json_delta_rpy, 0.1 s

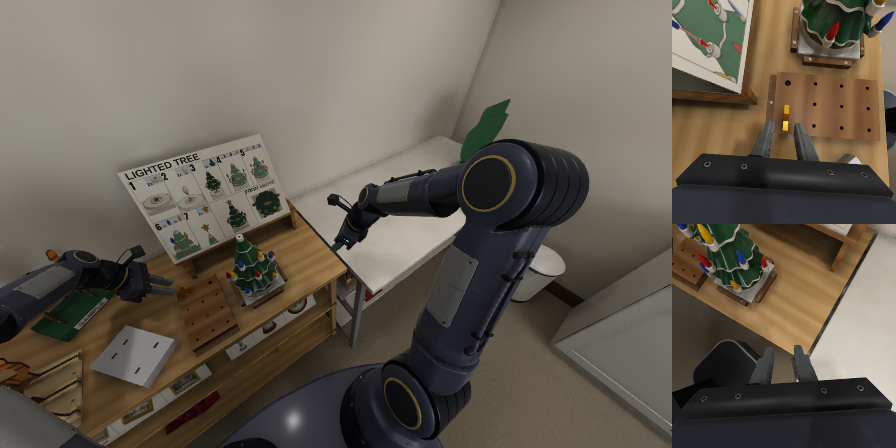R 467 -223 184, 30 33 -89, 73 -68 0, 28. L 593 290 87, 10 -47 -88, -98 -21 0, 29. Base. Camera 47 -33 740, 64 -29 -71, -41 -91 0

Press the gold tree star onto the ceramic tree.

{}
